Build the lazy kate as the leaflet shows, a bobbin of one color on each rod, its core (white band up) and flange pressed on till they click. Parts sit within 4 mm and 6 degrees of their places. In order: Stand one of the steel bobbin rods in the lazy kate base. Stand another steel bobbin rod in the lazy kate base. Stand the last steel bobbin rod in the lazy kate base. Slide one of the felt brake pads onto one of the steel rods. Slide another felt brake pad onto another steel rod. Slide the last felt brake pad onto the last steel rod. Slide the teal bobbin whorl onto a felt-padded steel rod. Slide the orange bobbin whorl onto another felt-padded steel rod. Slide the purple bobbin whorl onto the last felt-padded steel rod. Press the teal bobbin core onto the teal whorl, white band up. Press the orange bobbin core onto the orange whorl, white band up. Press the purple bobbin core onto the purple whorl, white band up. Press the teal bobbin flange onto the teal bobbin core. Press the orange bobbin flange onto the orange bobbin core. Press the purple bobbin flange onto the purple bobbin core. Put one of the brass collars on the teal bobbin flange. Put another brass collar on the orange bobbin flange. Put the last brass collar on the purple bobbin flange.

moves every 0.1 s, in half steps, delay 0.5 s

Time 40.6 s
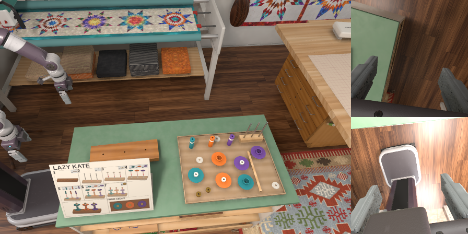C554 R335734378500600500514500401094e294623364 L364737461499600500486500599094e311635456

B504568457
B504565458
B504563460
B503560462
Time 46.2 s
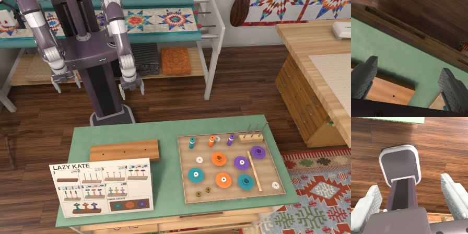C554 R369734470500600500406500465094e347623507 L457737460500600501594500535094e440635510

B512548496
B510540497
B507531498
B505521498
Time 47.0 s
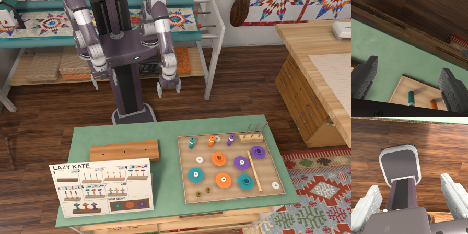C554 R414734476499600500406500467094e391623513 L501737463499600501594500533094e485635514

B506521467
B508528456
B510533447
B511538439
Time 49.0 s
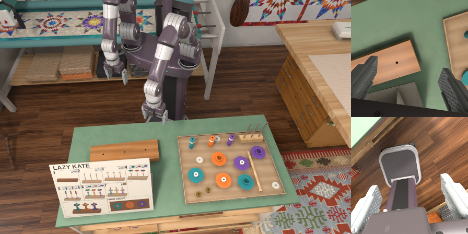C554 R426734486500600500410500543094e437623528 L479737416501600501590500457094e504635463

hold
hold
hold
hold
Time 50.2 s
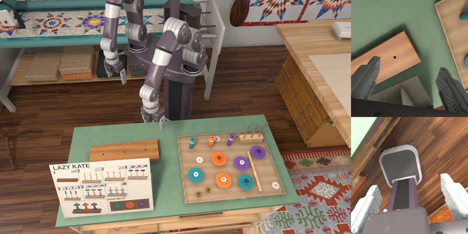C554 R422734489501600500418500558094e441623528 L489738408511599498582490444081e506634456

R454496536502526500500 L642492493501524465500
R451496539501526502500 L641488497503526466494
R452494543501526502500 L639486505503528466500
R453494548501528502500 L636484510505530466493
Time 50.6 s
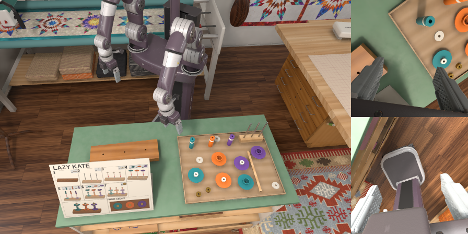C554 R415733493501600500427501568094e438622530 L512738404527596493572475435077e513633455

R454494550501530502500 L630484517508530467500
R456494553501530502500 L623484521512530468493
R459496556502528500500 L613486525514532470500
R460496558502528500500 L604488529515534473494
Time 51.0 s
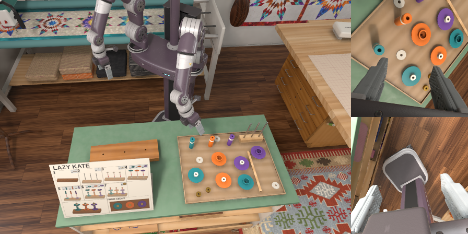C554 R405732500501600500441501581094e435622533 L541736403546588487551462423065e522632454

R464494561501528502500 L592490534517534475500
R468494562501528502500 L583492538519532476494
R472494561501528502500 L573496539518532480500
R474496560502528500500 L562500539519532482495
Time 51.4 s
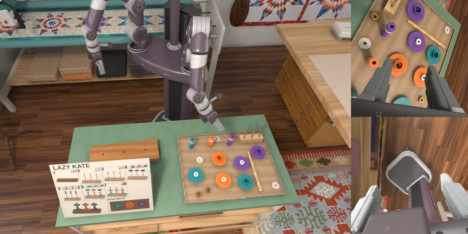C554 R396732510501600500460501591094e433622536 L567734407560578482524461411051e531631456

R479496559502526500500 L549502542520530485500
R483496558502524500500 L541504541519530488495
R486496556502524500500 L533506539517528490500
R489496553502522500500 L526508537517526492496e523500516
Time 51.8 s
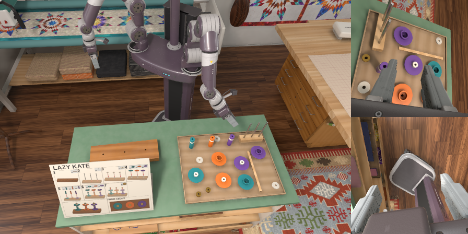C554 R389731522500600499479501598094e431622540 L585733414566571476496472404039e539631460

R490496547502520500500 L515510537516524494500e519500513
R493496544502518500500 L510510534516522496497e517500515
R494498538502516500500 L507510529513518497500e514502516
R498498531502512500500 L506508524511516499500e511502513
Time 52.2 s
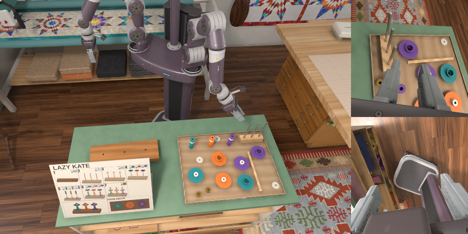C554 R385730534501600499498501600094e430622544 L594734422567569471473486405029e545631465

R499498518502508500500 L502504515e508500508
L500502506e504500501
Le502502499
hold
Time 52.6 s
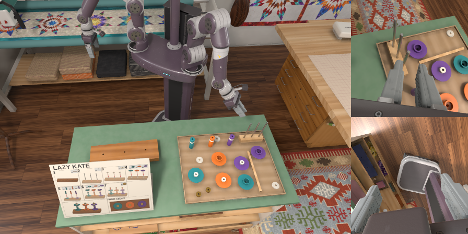C554 R383729543500600499511501599094e430621547 L597736429564570468457498410022e548631468

R500500500
R500508502e502510500 L500508500e500508498
R500524502e502524500 L500522502e500524498
R500538500e498538500 L500538502e500538498
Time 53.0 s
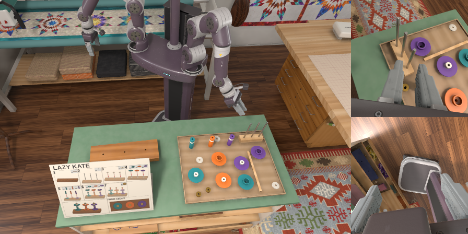C554 R383729545500600500515500599094e430621547 L597737431563571467453500411022e549631469

R500550500e494544500 L500550500e504548493
R500550500e496544501 L500550498e503548495
R500544500e500544500 L500544500e500544498
R500540500e502542500 L500540502e500542502
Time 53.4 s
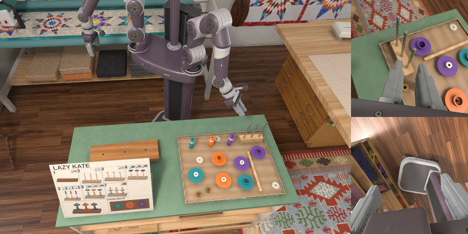C554 R383732545500600500515500599094e430624547 L597740431563571467454500411022e549633468

R500542500e500542500 L500542502e500542502
R500542500e500542500 L500542500e500542500
R500534500e506540501 L500534500e497538505
R500520500e510530501 L500520500e495524511
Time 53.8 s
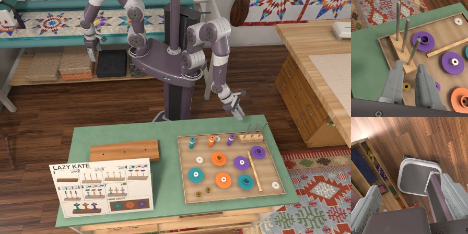C554 R383742545500600500515500599094e429633547 L597750431563571467454500411022e550643467

hold
R500500502
hold
hold
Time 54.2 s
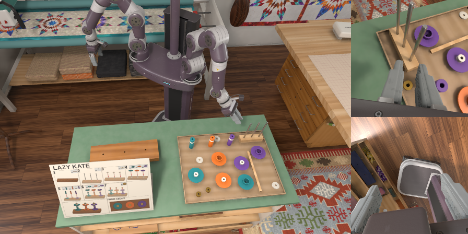C554 R383750545500600500515500599094e430642547 L597758431563571467454500411022e550652468

hold
L492500516
L482498530
L481496534
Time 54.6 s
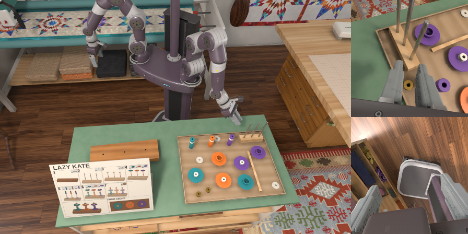C554 R383751545500600500515500599094e430644547 L597759431563571467454500411022e549653469

L485496527
L492500516
hold
hold
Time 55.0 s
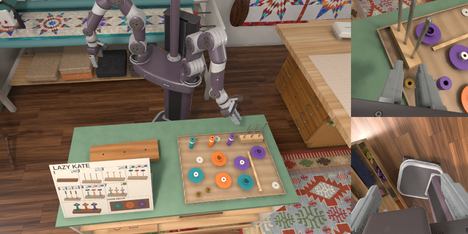C554 R383751545500600500515500599094e430644547 L595759435563571467454500411022e548652470

hold
L507498479
L516498461
L518500455
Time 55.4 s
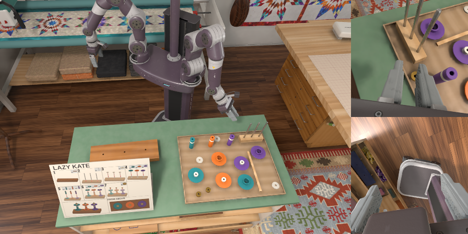C554 R383751545500600500515500599094e430644547 L593759438563571467454500411022e547651472

L514500462500502500500
L507498479
hold
L500498500500500500500
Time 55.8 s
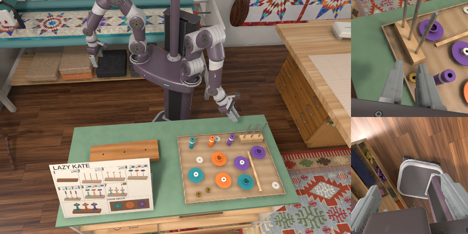C554 R383751545500600500515500599094e430644547 L595759434563571467454500411022e548652470

hold
hold
L519510488
L538522479
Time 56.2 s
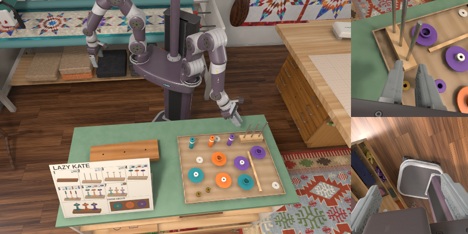C554 R383751545500600500515500599094e430644547 L597759428562571467453500412022e549653468

L543522478
L538514481
L531508485
L524504488
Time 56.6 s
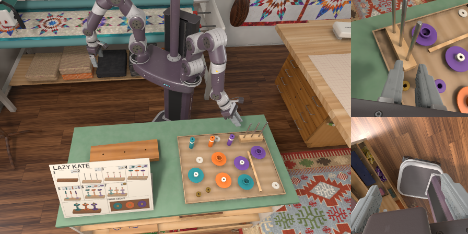C554 R383751545500600500515500599094e430644547 L599760427562571467453500412022e550654467

L514500493
L505500497
hold
L500498500500500500478
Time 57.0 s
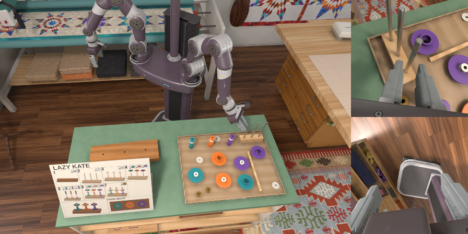C554 R383751545500600500515500599094e430644547 L606764423562571467453500412022e556658463

hold
hold
hold
hold
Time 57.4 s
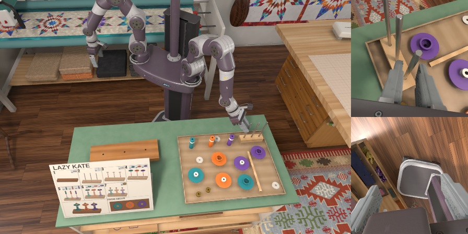C554 R383751545500600500515500599094e430644547 L608764422562571467453500412022e557659462

hold
hold
hold
hold
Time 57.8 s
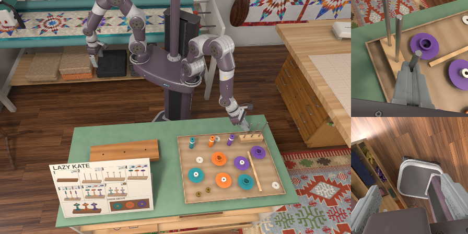C554 R383751545500600500515500599094e430644547 L608764422562571467453500412003e557659462

hold
hold
L498498501
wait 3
L500470500
L498442500
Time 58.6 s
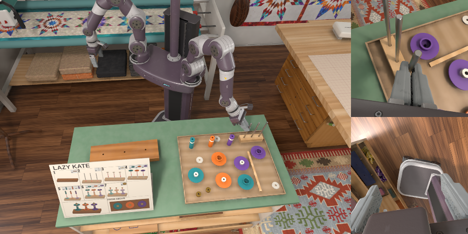C554 R383751545500600500515500599094e430644547 L608764422562571467453500412006e557659462

L488434497500502500500
L474442489498506500500
L447448472498512500500
L422454459500518500500
